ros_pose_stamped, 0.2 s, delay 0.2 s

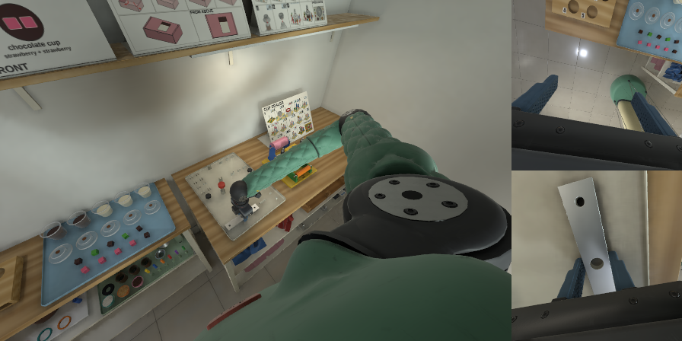R 513 -269 17, 0 0 -100, -100 -4 0, 36. L 625 636 593, 0 0 -100, 0 -100 0, 110. Base. Head -38 47. Camera 124 -46 830, 54 -42 -73, -61 -79 1
right_pose: {position: {x: 0.5134, y: -0.2689, z: 0.0167}, orientation: {x: -0.720, y: 0.694, z: 0.000, w: 0.000}}
right_gripper: {position: 0.0358}
left_pose: {position: {x: 0.6252, y: 0.6356, z: 0.5934}, orientation: {x: 1.000, y: 0.000, z: -0.001, w: 0.001}}
left_gripper: {position: 0.1100}
base: {forward: 0.0000, left: 0.0000, turn_left: 0.000}
head: {pan: -0.656, tilt: 0.819}

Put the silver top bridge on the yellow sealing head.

right_pose: {position: {x: 0.5131, y: -0.2707, z: 0.0565}, orientation: {x: -0.720, y: 0.694, z: 0.000, w: 0.000}}
right_gripper: {position: 0.0003}
left_pose: {position: {x: 0.6252, y: 0.6358, z: 0.5932}, orientation: {x: 1.000, y: 0.000, z: -0.001, w: 0.000}}
head: {pan: -0.654, tilt: 0.818}
